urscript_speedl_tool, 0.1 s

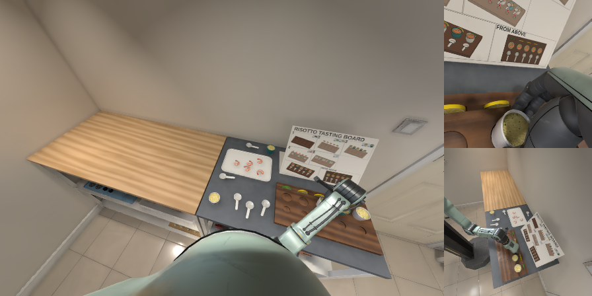R 514 721 303, -9 99 -7, 85 11 52, 49, tips 20 21 149, 30 90 150, 8 89 150, -13 52 67. Base. Camera 787, 0 73 68, 100 0 0

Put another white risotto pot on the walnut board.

speedl(in_tool([-0.002, 0.005, 0.009, 0.00, 0.00, 0.00]), a=5)
rq_move(178)
set_thumb([0.000, 0.000, 0.000])
set_index([0.000, 0.000, 0.000])
set_middle([0.000, 0.000, 0.000])
set_ring([0.000, 0.000, 0.000])
set_base([0.000, 0.000, 0.00])
